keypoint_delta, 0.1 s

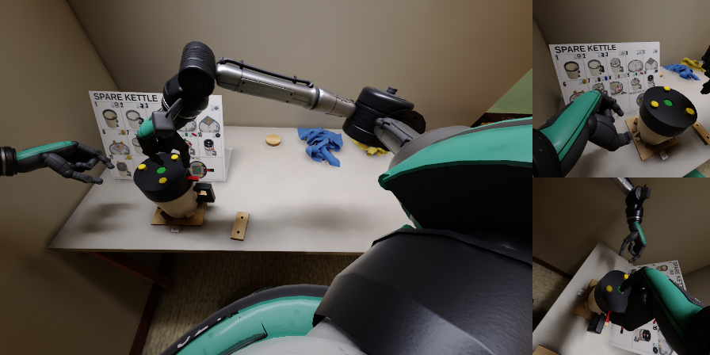R -203 312 295, 0 100 1, -100 0 10, 28, tips 15 17 125, 15 77 126, 6 43 73, -10 39 64, -21 39 59. L -409 375 312, 64 77 -3, -5 1 -100, 20, tips 15 -22 125, 15 -71 125, 6 -43 74, -10 -40 66, -21 -39 60. Base. Head -32 48. Camera 566, 2 78 63, 100 -3 0

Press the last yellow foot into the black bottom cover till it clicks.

R535480505506501498497501499t500497500i500502500m500500500r500500501l500500500 L500500500501500504500500495i500500500m500500500r500500499l499500500 B500500500
